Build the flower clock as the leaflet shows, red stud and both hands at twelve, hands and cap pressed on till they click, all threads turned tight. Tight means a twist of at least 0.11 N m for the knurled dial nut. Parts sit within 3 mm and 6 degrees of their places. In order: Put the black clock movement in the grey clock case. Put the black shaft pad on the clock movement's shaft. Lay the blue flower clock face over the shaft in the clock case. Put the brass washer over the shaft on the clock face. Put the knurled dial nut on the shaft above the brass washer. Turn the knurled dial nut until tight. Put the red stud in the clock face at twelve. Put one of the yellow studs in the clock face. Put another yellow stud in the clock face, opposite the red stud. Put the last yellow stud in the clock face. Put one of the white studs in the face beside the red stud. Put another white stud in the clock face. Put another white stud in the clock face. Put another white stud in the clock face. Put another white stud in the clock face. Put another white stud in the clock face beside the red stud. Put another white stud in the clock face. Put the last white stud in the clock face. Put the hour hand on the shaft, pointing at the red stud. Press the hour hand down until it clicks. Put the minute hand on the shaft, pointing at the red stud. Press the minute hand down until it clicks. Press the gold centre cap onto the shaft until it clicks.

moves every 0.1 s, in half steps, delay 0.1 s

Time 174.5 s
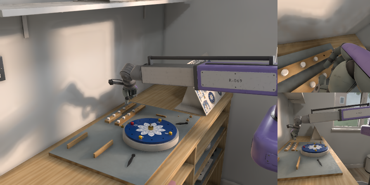C520 R486640599501600499499501600004t517531604i518564605m506536587r492532578l482532570e509586556

R489546553
R496544524
R500536507
R500528500
R501524498
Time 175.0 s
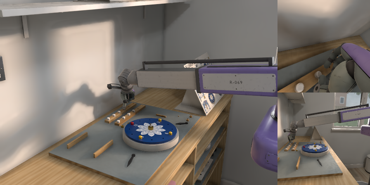C520 R483651612501600499499501600004t517531604i518564605m506536587r492532578l482532570e506595568

R501518498
R500512500
R500506500
hold
hold
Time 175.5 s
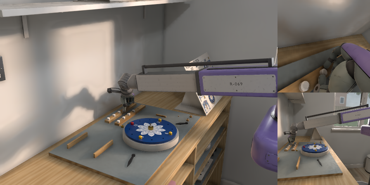C520 R483655612500600500499500600004t517531604i518564604m506536587r492532578l482532570e506599568

R501498498
R502496497
hold
R504496498
R503500499
R503502499
hold
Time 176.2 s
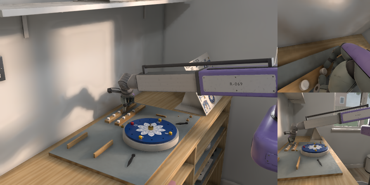C520 R483655611500600500499500600004t517531604i518564605m506536587r492532578l482532570e506599567

hold
Rt500504500i500497500
Rt500505500i500496500
Ri500496500
Ri500498500
Rt500499499m500500499r500499498l500500499
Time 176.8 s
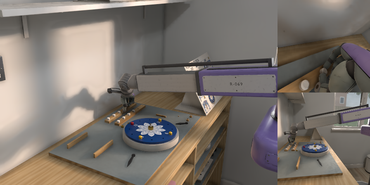C520 R483655611500600500499500600000t517534605i518562604m506536586r492532578l482532570e506599568

Rm500499497r500499497l501499498
Rt500500498i500498499m500499496r500499496l501499497
hold
Rt500502499m500499498r500499497
R501500498
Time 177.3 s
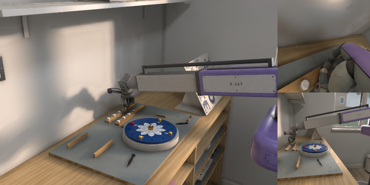C520 R483655611500600500499500600000t517534603i519561604m506535583r492530575l482531567e506600568

hold
R501498498m500500499l501500500
R501496498
R503490499
R503484499
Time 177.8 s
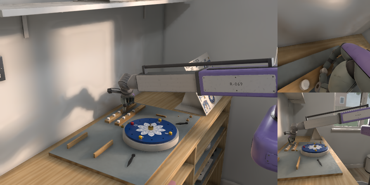C520 R483655611500600500499500600000t517534604i518561604m506535581r492530574l483531566e506599567

R502480501
R500478500
R502468497
R503456488
R508448467
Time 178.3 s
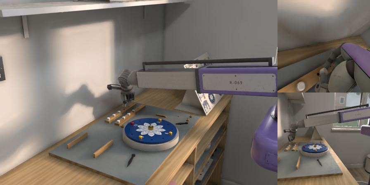C520 R483649611500600500499500600000t517534604i518561604m506535581r492530574l483531566e506595567

R509448436
R513454408
R516466393
R517478387500500500500t501500500
R516484386
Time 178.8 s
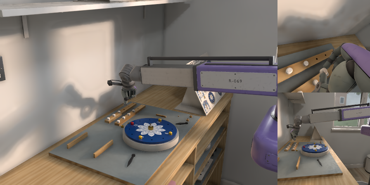C520 R486638590500600500499500600000t517534604i518561604m506535581r492530574l483531566e510585550

R515490383
R517494384
R517498384
R516504386
R516510388
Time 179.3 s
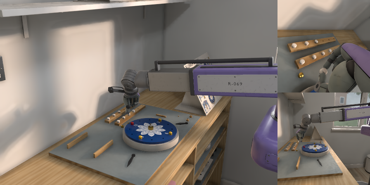C520 R490637560500600501499499600000t518534604i518561604m506535581r492530574l483531566e515583523

R515518397
R511524418
R507528449
R504524476
R503512492
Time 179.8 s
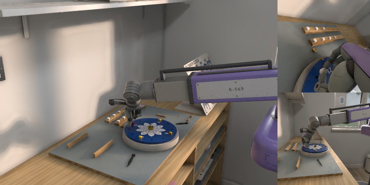C520 R492643540500600501499499600000t518534604i518561604m506535581r492530574l483531566e519587503

hold
hold
R503506499
R504512501
R503512499
R502508501
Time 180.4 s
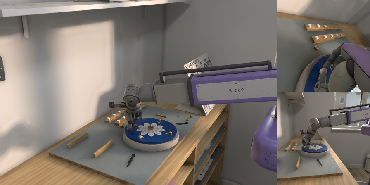C520 R492645539500600500499500600000t518534604i518561604m506535581r492530574l483531566e519589503

R502506501
R502506501
R503504499
R503502499
hold
